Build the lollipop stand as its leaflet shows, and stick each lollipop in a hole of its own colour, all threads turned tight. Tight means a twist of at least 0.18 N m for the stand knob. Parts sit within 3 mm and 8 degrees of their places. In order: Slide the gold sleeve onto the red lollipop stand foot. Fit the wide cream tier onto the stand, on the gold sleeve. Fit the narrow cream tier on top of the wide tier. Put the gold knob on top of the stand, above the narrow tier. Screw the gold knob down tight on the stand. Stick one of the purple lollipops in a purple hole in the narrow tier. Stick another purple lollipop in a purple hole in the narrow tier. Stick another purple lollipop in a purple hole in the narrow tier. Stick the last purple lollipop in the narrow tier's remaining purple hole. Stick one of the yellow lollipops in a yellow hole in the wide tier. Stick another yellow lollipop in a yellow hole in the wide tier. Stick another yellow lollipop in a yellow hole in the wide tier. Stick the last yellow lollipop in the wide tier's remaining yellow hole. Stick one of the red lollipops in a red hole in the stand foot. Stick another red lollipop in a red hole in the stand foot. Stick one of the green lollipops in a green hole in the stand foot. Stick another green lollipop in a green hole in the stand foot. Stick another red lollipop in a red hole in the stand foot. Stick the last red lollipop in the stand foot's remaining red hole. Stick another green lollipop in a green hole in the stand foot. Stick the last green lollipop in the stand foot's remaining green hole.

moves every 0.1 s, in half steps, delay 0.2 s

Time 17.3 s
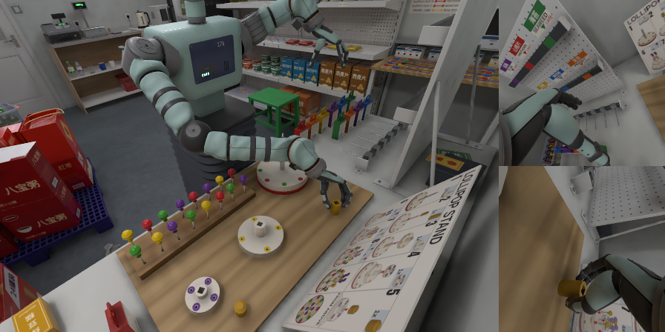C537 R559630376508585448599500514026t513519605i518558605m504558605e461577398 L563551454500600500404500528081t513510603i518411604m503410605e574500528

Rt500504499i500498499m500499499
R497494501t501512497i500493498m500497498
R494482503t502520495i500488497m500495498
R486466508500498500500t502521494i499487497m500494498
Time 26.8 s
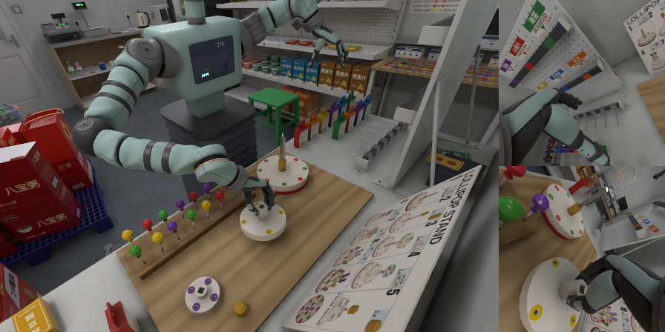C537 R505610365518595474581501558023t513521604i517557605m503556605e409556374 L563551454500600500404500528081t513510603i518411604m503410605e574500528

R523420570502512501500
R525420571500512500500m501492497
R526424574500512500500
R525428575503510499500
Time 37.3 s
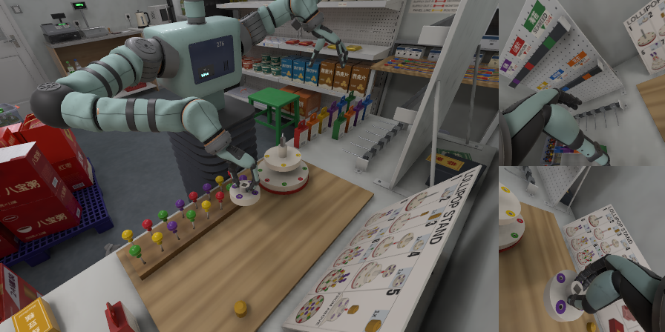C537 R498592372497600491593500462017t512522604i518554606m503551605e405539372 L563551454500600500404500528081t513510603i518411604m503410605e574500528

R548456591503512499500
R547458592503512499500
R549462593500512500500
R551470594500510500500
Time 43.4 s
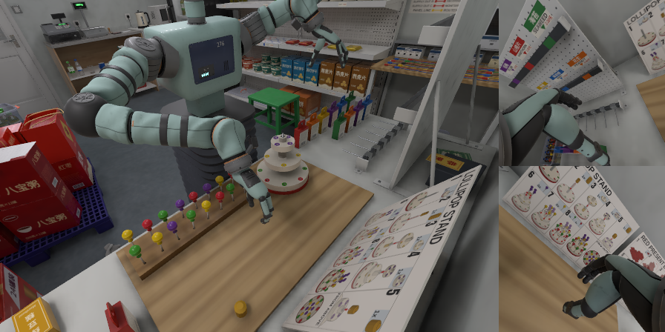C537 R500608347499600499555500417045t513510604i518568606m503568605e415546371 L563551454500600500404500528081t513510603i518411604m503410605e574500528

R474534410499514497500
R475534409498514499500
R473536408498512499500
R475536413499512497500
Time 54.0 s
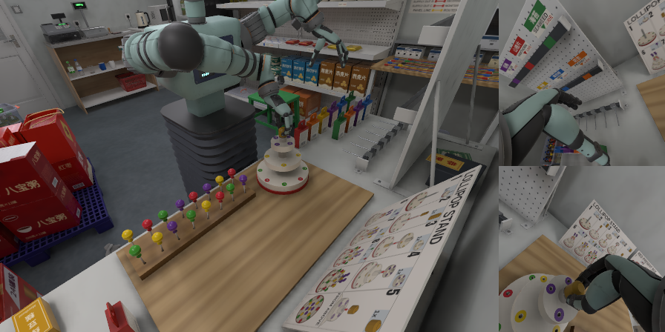C537 R524589419502600497541497409018t513521604i516553605m503551605e469517390 L563551455500600500404500528081t513510603i518411604m503410605e574500528

hold
R498498499500498500500t502518495i500487495m501495498
R498498499500496500500t500506499i500496499m500498500
R498498499500492500500t500499500i500501500m500501500
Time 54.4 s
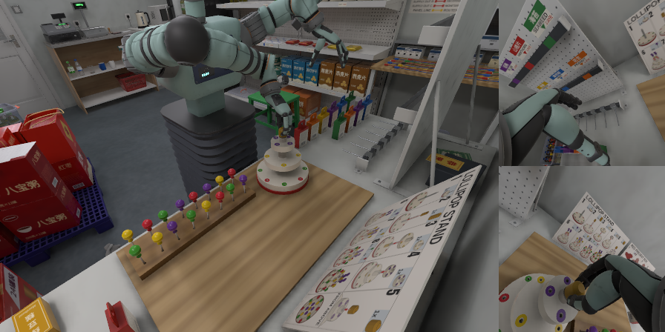C537 R524589419501600496539496408018t513521604i516553605m503551605e470517390 L563551454500600500404500528081t513510603i518411604m503410605e574500528

R498498499498486499500t500499500i500501500m500502500
R498498499498470499500t500499500i500502500m500502500
R497498501502448501500t500499500i500502500m500503500
R497498501508420507500t500496500i500506500m500507500
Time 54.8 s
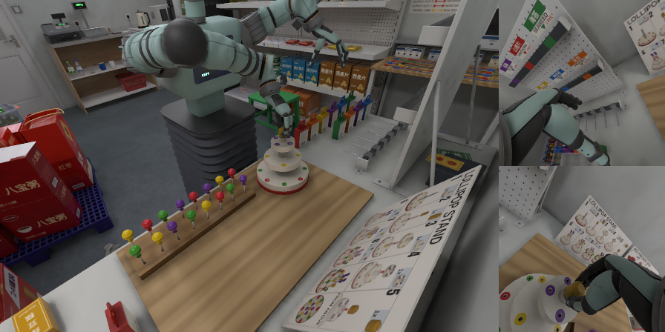C537 R525589419502600496548496412022t513518604i516554605m503552605e467519387 L563551454500600500404500528081t513510603i518411604m503410605e574500528

R497498501511396513500t500494500i501507500m500509500
R497498501509386516500t500497500
R499496502506384517500t500501500
R501496503504384518500
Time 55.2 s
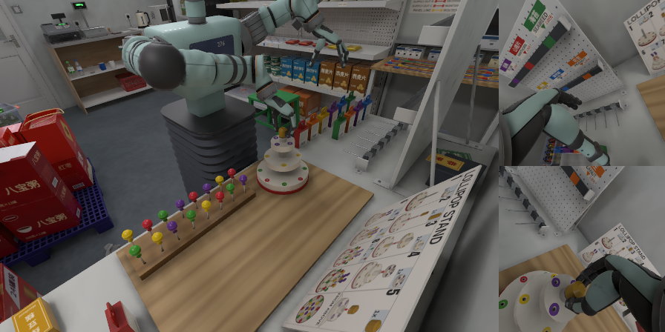C537 R524590419494600501591506460033t513514604i517560605m503560606e451528377 L563551454500600500404500528081t513510603i518411604m503410605e574500528

R503496504499384518500
R503496504496384516500
R499498506492384514500
R495498504493386508500
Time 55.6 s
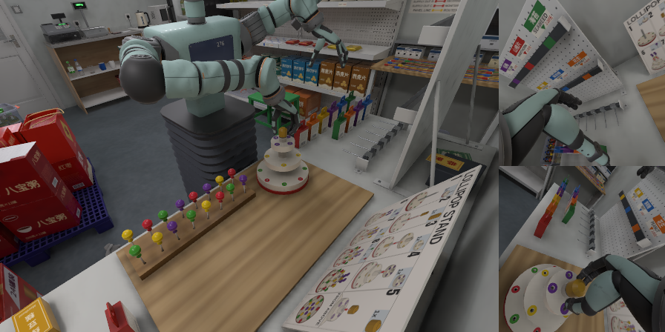C537 R524589419482598487581522554033t513516604i517562605m503562606e451531376 L563551454500600500404500528081t513510603i518411604m503410605e574500528

R494496503498384504500
R493496505500384500500
R494496503500384500500
R493498501499386502500
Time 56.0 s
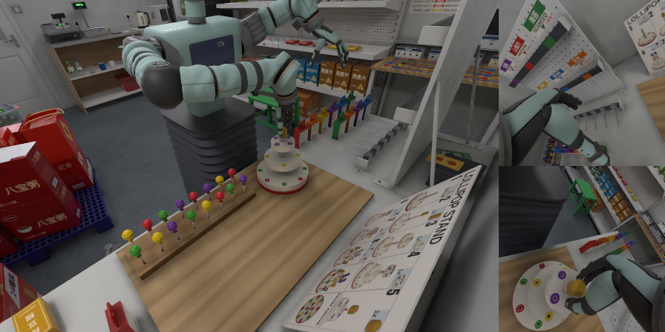C537 R524589419495597474519526595033t513516604i517562605m503562606e459537380 L563551454500600500404500528081t513510603i518411604m503410605e574500528

R493498501499386502500
R494496499500384500500
R495496497498384499500
R495498497497384501500
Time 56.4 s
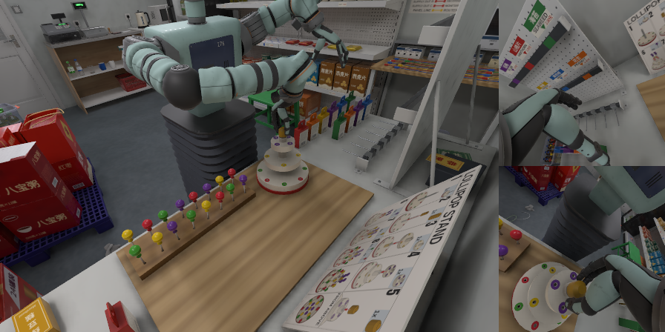C537 R524589420516597481439525575033t513516604i517562605m503562606e467538386 L563551454500600500404500528081t513510603i518411604m503410605e574500528

R495498497497384501500
R496496495498386499500e513488509
R498496495498386499500e507476504
R498496495498386499500e499480497
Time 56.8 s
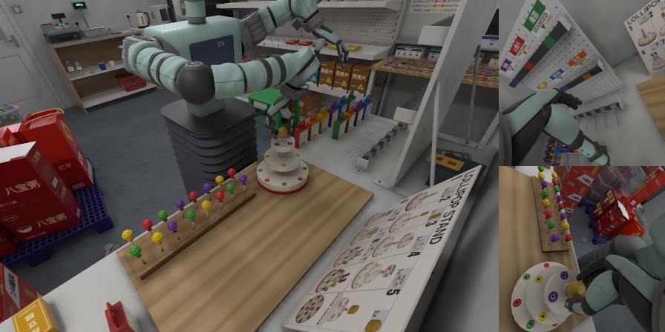C537 R524590419526597501403526499033t513516604i517562605m503562606e471537390 L563551454500600500404500528081t513510603i518411604m503410605e574500528

R500496496498388499500e490502492
R499498497500404500500e487512491
R498498499500428500500
R498498499500460500500
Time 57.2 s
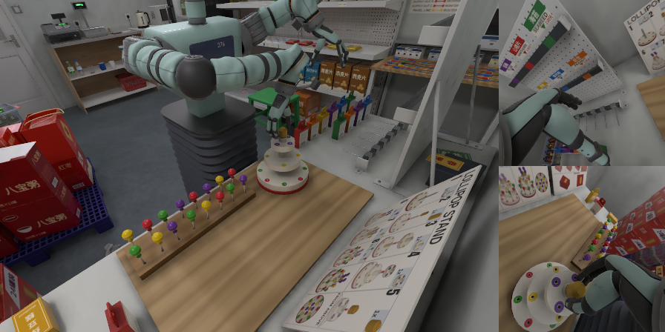C537 R524589419517597520437526426033t513516604i517562605m503562606e470536388 L563551454500600500404500528081t513510603i518411604m503410605e574500528

hold
hold
R497496501499500497500t500503500i500497500m500496500
R496496503t500506500i500495500m500494500
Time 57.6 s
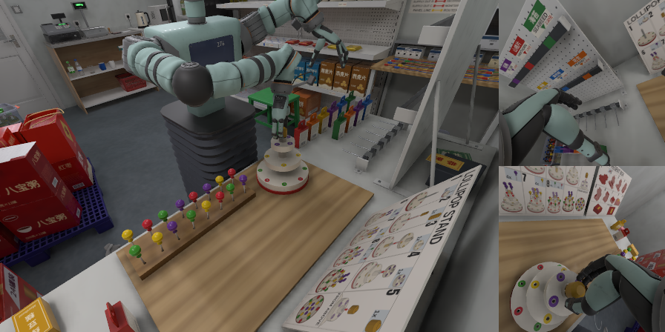C537 R524589419511597523458526413033t513516604i517562605m503562606e469538388 L563551454500600500404500528081t513510603i518411604m503410605e574500528

R496496503500502500500i500495500
Rt500502500i500494500m500494500
R497498501500502500500t500499500i500494500m500494500
R496498500501504498500i500499500m500494500
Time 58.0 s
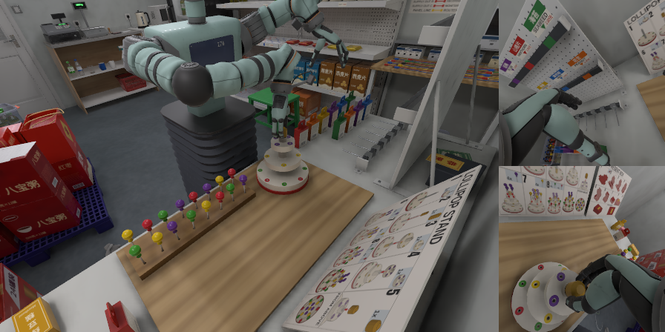C537 R524589419511597523458526413025t513520605i517557605m503557606e469538388 L563551454500600500404500528081t513510603i518411604m503410605e574500528

R496498500501506498500t500502499i500498499m501499499
R497498501500510500500t500512498i500493498m501498498
R498498504500516500500t501520495i500489497m501496498
R496498503500526500500t502518495i500490497
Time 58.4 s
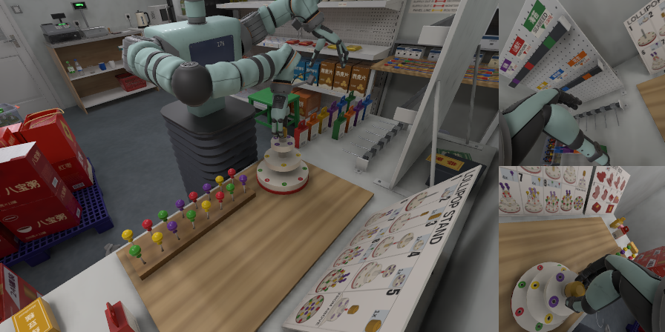C537 R524589419513597523454526415022t513519604i517555605m504553605e469537388 L563551454500600500404500528081t513510603i518411604m503410605e574500528

R496498503500546500500i499489497m500494498
R496498503500566500500t502517495
R496498503500588500500i499488496m500493497
R495498504501604498500t503519495
